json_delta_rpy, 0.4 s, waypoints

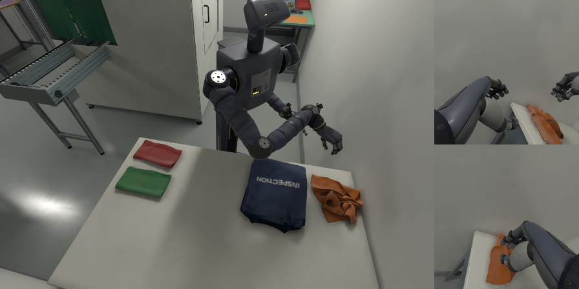R 501 141 1000, 24 10 -97, 91 33 26, 18, tips 13 30 124, 23 62 128, 2 63 127, -13 64 122, -29 64 110. L 341 261 911, 87 -47 -17, -50 -81 -31, 60, tips 15 -9 125, 21 -84 125, 4 -84 125, -13 -84 122, -28 -87 109. Base. Camera 712 -673 1767, -54 38 -75, 58 81 -1

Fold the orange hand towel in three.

{"right": {"position": {"x": 20.5, "y": -23.8, "z": -53.2}, "rotation": {"roll": -1.9, "pitch": 5.0, "yaw": -11.6}, "grip": 0.42, "thumb": {"thumb_x": 1.6, "thumb_y": -9.9, "thumb_z": 0.6}, "index": {"index_x": -1.1, "index_y": 12.3, "index_z": -2.1}, "middle": {"middle_x": 1.0, "middle_y": 11.0, "middle_z": -1.0}, "ring": {"ring_x": 0.0, "ring_y": 9.0, "ring_z": -1.0}, "little": {"little_x": 1.3, "little_y": 11.3, "little_z": -1.4}}, "left": {"position": {"x": 0.4, "y": -0.6, "z": -0.8}, "rotation": {"roll": 0.1, "pitch": 0.0, "yaw": -0.5}, "thumb": {"thumb_x": 0.1, "thumb_y": 0.0, "thumb_z": 0.0}, "index": {"index_x": 0.0, "index_y": -0.2, "index_z": 0.0}, "middle": {"middle_x": 0.0, "middle_y": -0.1, "middle_z": 0.0}, "ring": {"ring_x": 0.0, "ring_y": -0.1, "ring_z": 0.0}, "little": {"little_x": 0.2, "little_y": 0.6, "little_z": -0.2}}, "base": {"forward": 0.0, "left": 0.0, "turn_left": 0.1}}
